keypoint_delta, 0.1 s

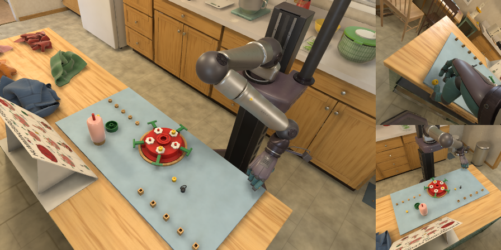R 338 814 519, 0 100 0, -65 0 -76, 14, tips 17 26 106, 17 68 108, 7 43 74, -10 40 66, -22 39 60. Base. Camera 843, 6 71 71, 100 -9 0

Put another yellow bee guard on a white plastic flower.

R500513501502499503496499496t500500500m500500500r500500500l500500499
